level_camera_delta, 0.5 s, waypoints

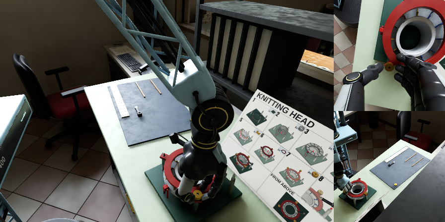R 85 508 347, 0 100 0, 73 0 68, 30, tips 0 -28 176, 30 26 178, 0 26 178, -30 25 178. Base. Camera 632, 0 57 82, 100 0 0

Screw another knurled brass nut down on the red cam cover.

R500500498500380500501t500499500i500500500m500500500r500499500 B500500500
